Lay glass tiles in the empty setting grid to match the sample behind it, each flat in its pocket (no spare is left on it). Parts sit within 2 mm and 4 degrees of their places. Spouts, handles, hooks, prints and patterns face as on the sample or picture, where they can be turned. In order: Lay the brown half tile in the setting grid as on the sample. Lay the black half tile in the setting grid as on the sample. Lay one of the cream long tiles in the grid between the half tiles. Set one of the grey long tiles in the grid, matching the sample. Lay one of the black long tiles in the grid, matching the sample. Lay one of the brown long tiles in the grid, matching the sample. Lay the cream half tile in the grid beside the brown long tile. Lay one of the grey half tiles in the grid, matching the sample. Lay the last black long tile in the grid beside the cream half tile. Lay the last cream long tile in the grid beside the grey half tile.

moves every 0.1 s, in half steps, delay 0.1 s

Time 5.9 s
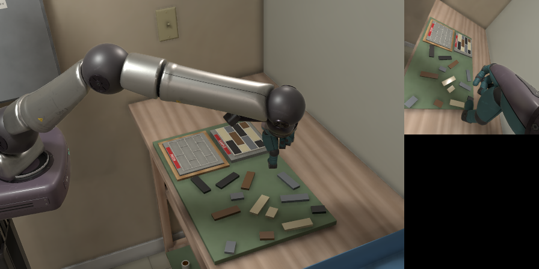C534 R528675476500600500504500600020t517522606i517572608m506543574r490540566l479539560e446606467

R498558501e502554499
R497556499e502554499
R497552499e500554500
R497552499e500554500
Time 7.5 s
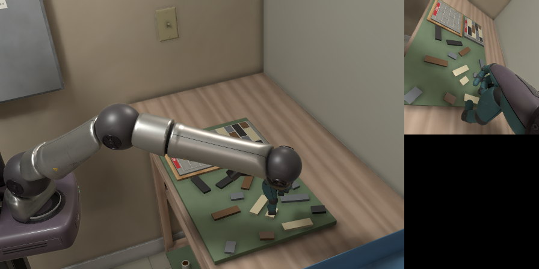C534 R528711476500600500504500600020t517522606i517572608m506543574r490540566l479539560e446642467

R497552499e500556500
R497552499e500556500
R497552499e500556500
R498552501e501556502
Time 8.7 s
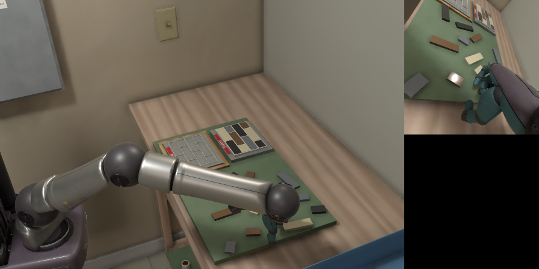C534 R528735476500600500504500600020t517522606i517572608m506543574r490540566l479539560e446667467

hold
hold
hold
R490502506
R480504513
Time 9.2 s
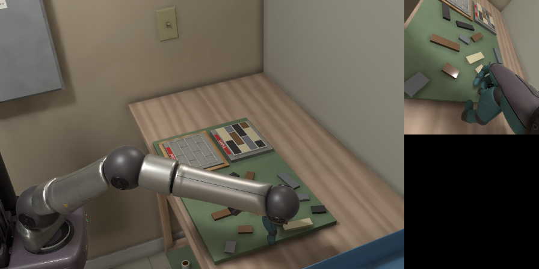C534 R527735476500600500504500600020t517522606i517572608m506543574r490540566l479539560e446667467

R462506523499498498500
R448510531
R438512537
R436514538500498500500
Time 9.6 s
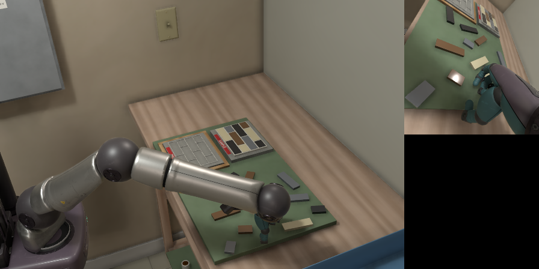C534 R522736480500600500504500600020t517522606i517572608m506543574r490540566l479539560e442662468

R445512533
R458508523500498500500
R474504515
R485502506
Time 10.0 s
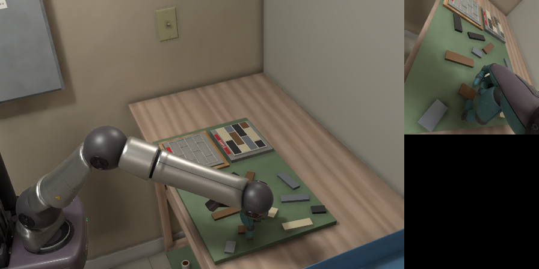C534 R514738485500600500503500600020t517522606i517572608m506543574r490540566l479539560e436655469

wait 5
R498498501
hold
hold
hold
R497504502
R497508502
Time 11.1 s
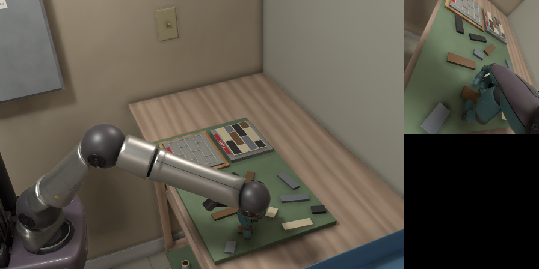C534 R513738485500600500503500600020t517522606i517572608m506543574r490540566l479539560e435654470

R497512502502500499500
R498512501
R498512501
R498512501
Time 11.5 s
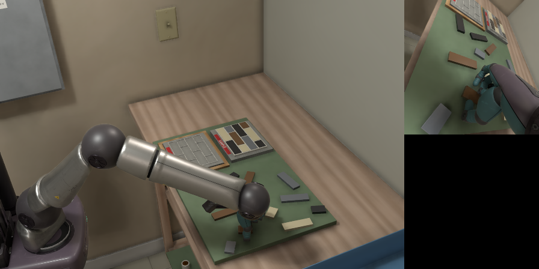C534 R513740486501600500502500600020t517522606i517572608m506543574r490540566l479539560e435654469

R497498499
hold
Ri500501501
hold
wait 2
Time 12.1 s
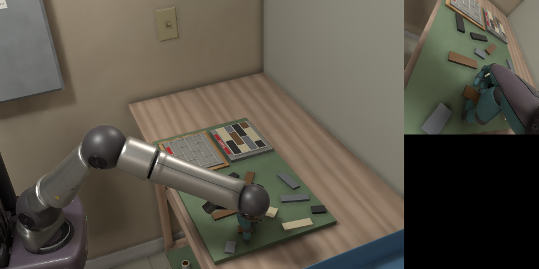C534 R513740486501600500503500600020t517522606i517572608m506543574r490540566l479539560e435654469

R495494498499500503500t500503500i500497500
R493490495t500506499i500495499m500500499r500500499l500500499
Rt501514496i502487495m500500497r500500497l500500498
R495492496t502521492i504481490l500500497
Rt500499500i500499500m500500501r500500501l500500501
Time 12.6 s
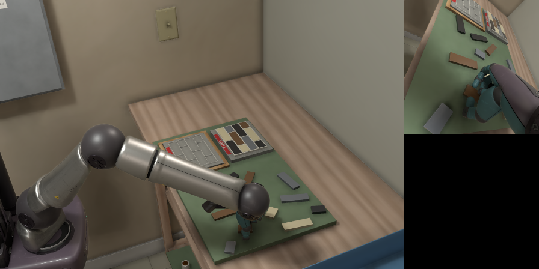C534 R512739485499600500503500600011t517529605i518566606m506543572r490540564l479539558e435654469

Rt500496501i499503502
Rt500495501i498504502
hold
Rt500504500i500495500
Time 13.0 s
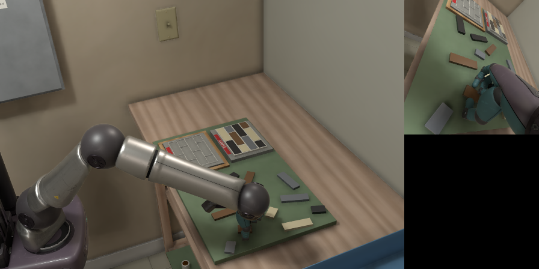C534 R512739485499600500503500600016t517525606i517568608m506543574r490540566l479539560e435654469

Ri501495500
Ri501495500
Rt501503500i501495500
Rt500499500i500498499
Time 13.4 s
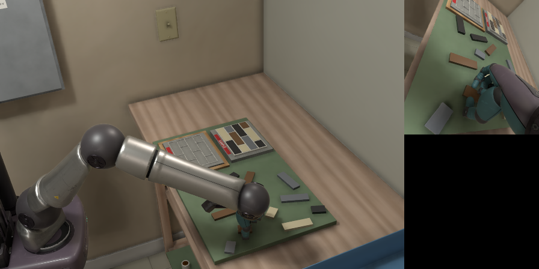C534 R512739485499600500503500600010t517529607i518564609m506543574r490540566l479539560e435654469

Rt500502498i500496497m500500498r500500498l500500498
Rt501505497i501494496m500500497r500500497l501500497
R498490501i501495498m500500497
R497480504500504500500t500506498i501493498m500500497r500500497l501501497
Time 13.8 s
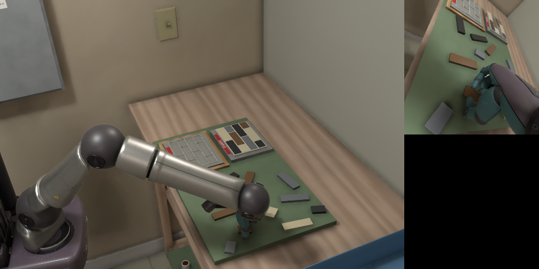C534 R512739485499600500503500600010t518528606i518564608m506543572r490540564l479539557e435654469

R494466515500512500500m500500497r500500497
R489456529499522498500m500500497l500500498
R481454556499530498500t500506497i501493497m500500497r500500497l500500498
R473458584499534498500
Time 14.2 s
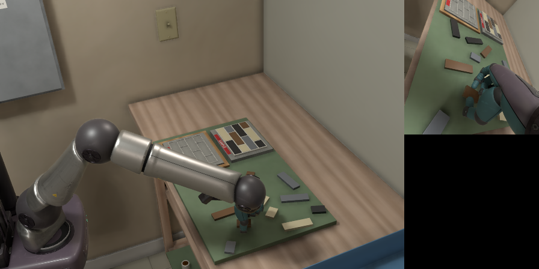C534 R511734487500600500510500600010t517529607i518564608m506543568r490540561l479540555e432651471

R466468608500536500500m500500497r500501497l500501498
R461478624502538499500
R457488633502538499500
R456494639499538498500m500501498r500501498l500501498
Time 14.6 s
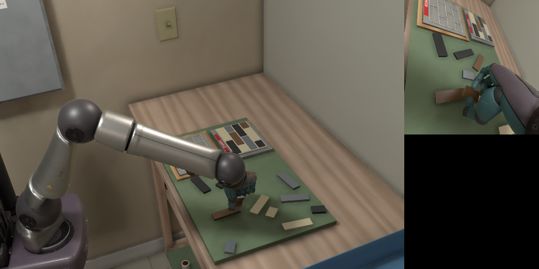C534 R506729507500600500532500595010t517529607i517564608m506543565r490541558l479541552e420640480

R456496639499538498500
R456498639499538498500
R455498637502538499500m500501499r499502499
R455498637501538497500
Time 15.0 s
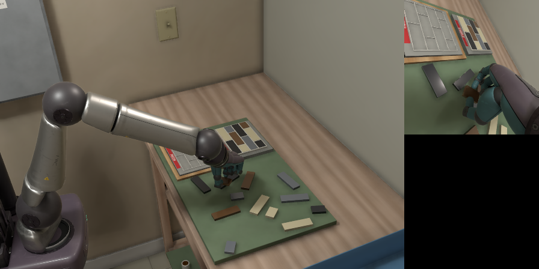C534 R499729530500600499551501586011t517529607i517564608m506545563r490542556l478542551e412635490

R456498639501538497500
R456498639499538498500
R456496639500538500500
R456496639502538499500
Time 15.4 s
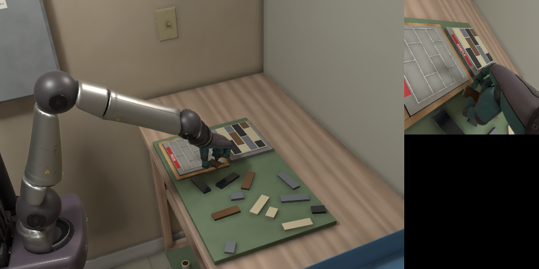C534 R492729552500600498568501573011t517529607i518564608m506545563r490543556l478542551e406633499

R456496639502538499500
R456496639501540497500
R458498635501540497500
R461502627501538497500e451522614
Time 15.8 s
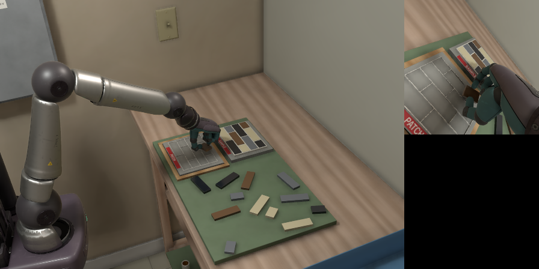C534 R487729571500600498581501559011t517529607i517564608m506545563r490543556l478542551e402633510

R465508606502538499500
R472514582500536500500
R479516553499528498500
R487516530501520497500
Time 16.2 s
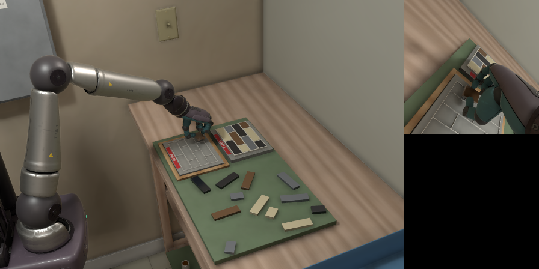C534 R482731588500600498591501542011t517529607i517564608m506545563r490543556l478542551e395637527

R493512513
hold
R498502501500502500500
hold
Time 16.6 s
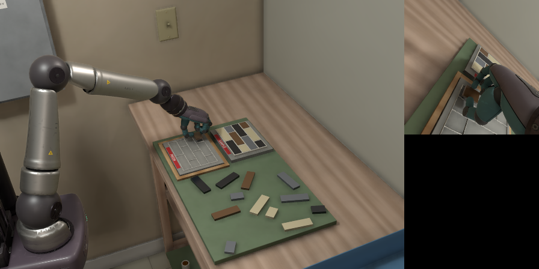C534 R481733591501600498593500536011t517529607i517564608m506545563r490543556l478542551e393639533

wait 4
R498498497
R500498496
hold
hold
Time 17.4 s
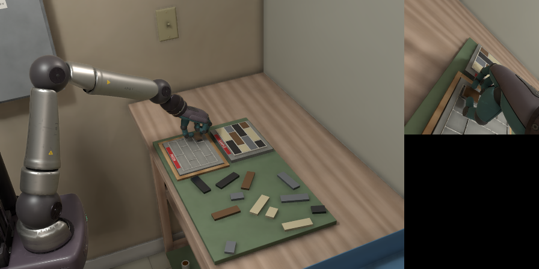C534 R481733591501600498594500535011t517529607i517564608m506545563r490543556l478542551e393639533

R498498497
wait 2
R500498500500502500500
R499500503500504500500
R499502503
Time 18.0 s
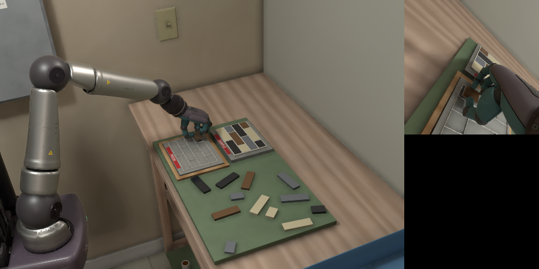C534 R481733590501600498594500535011t517529607i517564608m506545563r490543556l478542551e393639533

R498506501
R499506498
R498506497
R497506499
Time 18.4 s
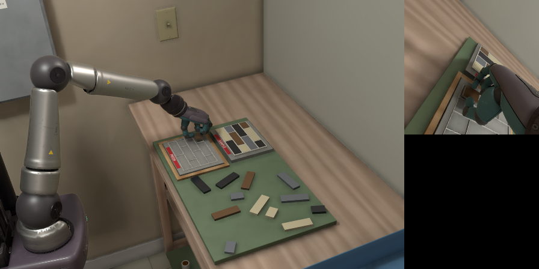C534 R481734591501600498594500534011t517529607i517564608m506545563r490543556l478542551e393640535

hold
R497504499
R499504498
hold
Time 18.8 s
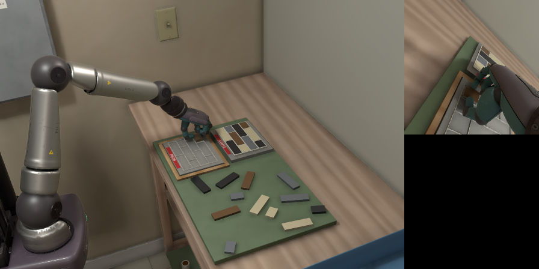C534 R481735591501600498594500534011t517529607i517564608m506545563r490543556l478542551e393640535

hold
hold
hold
Rt500503498i501496498
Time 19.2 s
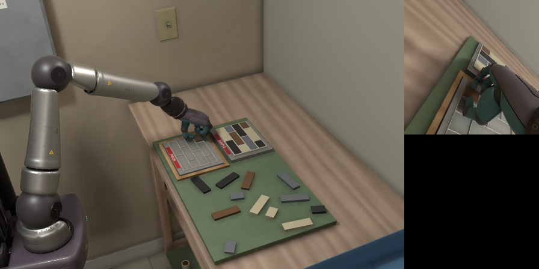C534 R481736591501600498594500534011t517529607i517564608m506545563r490543556l478542551e393640535

R499496498t500499500i500499500
R499492498t500498500i500502500
R500488496t499495500i499505500
R508482486502504499500t499490501i499511500m500499503r500499502l500499501
R519478473503506501500t499492501i499509499m500499506r501497503l501497503
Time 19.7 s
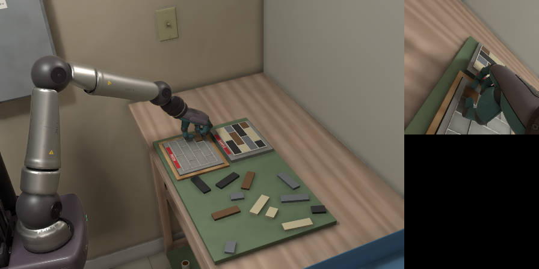C534 R481735591501600498594500534016t517525607i517567608m506545563r490543556l478542551e393640535

R538476454501508502500t500496499r500498506l501498505
R557478434500510500500m500500506r500499504
R576482414500510500500t500500499m500500505l500500502
R586488400500510500500m500499505r500500502l500501503
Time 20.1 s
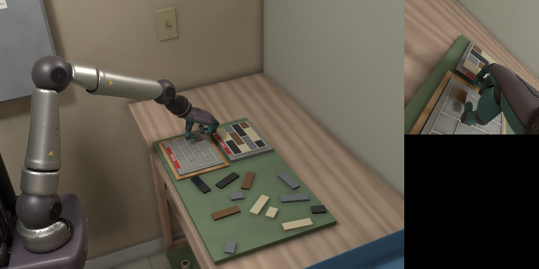C534 R486732585500600499595500530025t517519607i516575607m506544569r490541561l479539555e395639532

R595492390502510499500
R596496389502510499500r500500502l500500503
R598496388502512499500r500500502
R598498388500512500500r500500502
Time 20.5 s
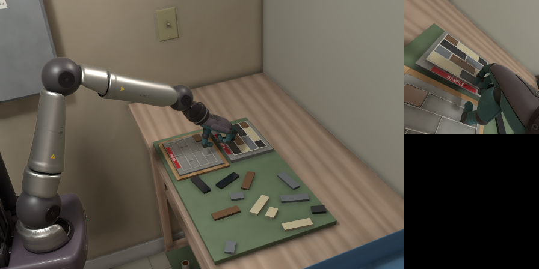C534 R503730567500600499597500524025t516519606i516575607m506543574r490541563l478540558e405639526

R597500387500510500500r500500502
R597498387500510500500l501500501
R598498388502510499500r500500501
R598498388502510499500
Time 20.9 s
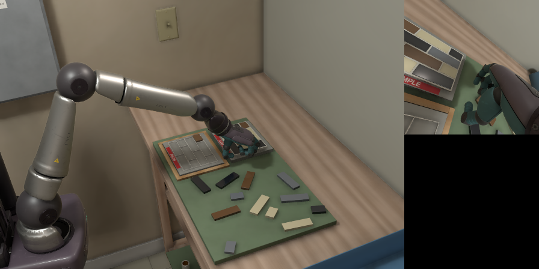C534 R517730552500600499598501519025t516519606i516575607m506543574r490540565l478539559e413641521

R598498388502510499500
R597498387500510500500
R597498387500512500500
R597498387500512500500
